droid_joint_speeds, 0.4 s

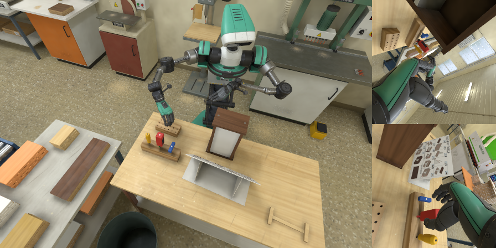R joints 96 57 -73 62 104 -73 -53, 621 -391 280, 15 -10 -98, 61 79 1, 57, tips 15 11 124, 21 83 125, 4 83 125, -12 83 122, -28 85 110. L joints 76 38 -84 135 -16 -52 -95, 444 -83 386, 54 -51 66, -50 44 75, 96, tips 16 12 123, 21 -104 125, 4 -106 125, -13 -107 121, -28 -105 102. Torso joints 267. Base. Camera 1337 -215 1209, -60 -4 -80, -11 99 3

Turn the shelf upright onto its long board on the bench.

[0.00, 0.00, 0.00, 0.00, 0.00, 0.00, 0.00, 0.41, 0.000, 0.000, 0.000, 0.000, 0.000, 0.000, 0.000, 0.000, 0.000, 0.000, 0.000, 0.000, 0.000, 0.000, 0.000, -0.33, 0.06, -0.08, 0.14, 0.49, -0.87, -0.09, 0.00, 0.000, 0.000, 0.000, 0.000, 0.000, 0.000, 0.000, 0.000, 0.000, 0.000, 0.000, 0.000, 0.000, 0.000, 0.000, 0.000, 0.000, 0.000, 0.000]
